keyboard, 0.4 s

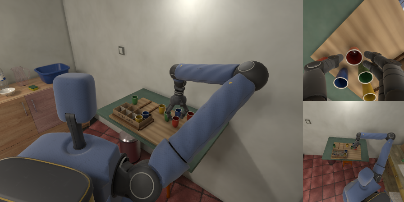R 190 698 1013, 0 100 0, -100 0 -9, 57, tips 0 -41 177, 15 39 178, -15 39 178. Camera 803, 1 49 87, 100 -2 0

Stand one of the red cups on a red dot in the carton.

> f5 x1
